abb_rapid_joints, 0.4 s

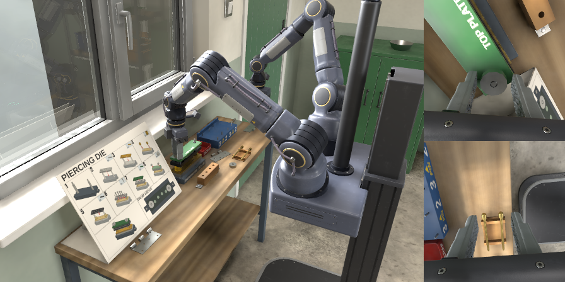R joints 28 24 12 111 -35 44 -82, 401 -339 172, 0 0 -100, -100 1 0, 40. L joints -9 60 8 74 -33 55 -93, 564 66 122, 0 0 -100, -79 61 0, 42. Torso joints 539. Base. Camera -135 1178 862, 39 -79 -46, -89 -45 1
T_ROB_R: MoveAbsJ [27.9,23.9,11.8,111.3,-35.3,44.4,-81.5], vmax, fine, tool0;
T_ROB_R: g_MoveTo 40.1;
T_ROB_L: MoveAbsJ [-9.4,60.5,7.9,74.1,-32.6,55.4,-92.8], vmax, fine, tool0;
T_ROB_L: g_MoveTo 41.6;
Set_torso [539.3];
Set_base [0.0,0.0,0.0];

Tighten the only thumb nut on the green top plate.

T_ROB_L: MoveAbsJ [-15.3,60.3,-2.1,73.9,-22.2,53.1,-50.6], vmax, fine, tool0;
